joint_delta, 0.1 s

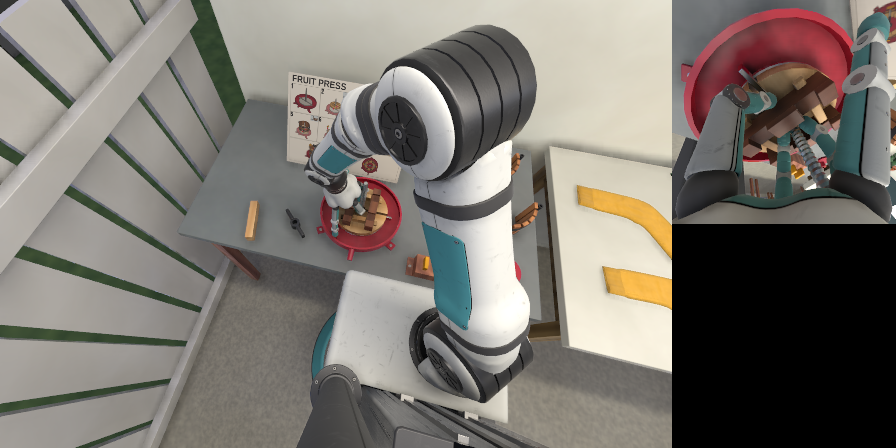R joints -46 30 121 -34 36 164, 419 255 98, 21 -26 -94, 0 -96 27, 39, tips 0 -28 146, 103 -33 138, 16 23 146, -16 22 146, -101 -33 139. Torso joints 679. Base. Camera 1 203 843, 41 10 -91, 24 -97 0

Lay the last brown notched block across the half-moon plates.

R499497500503503498504t500499501i506498495m501501501r499502500l489496492 B500500500
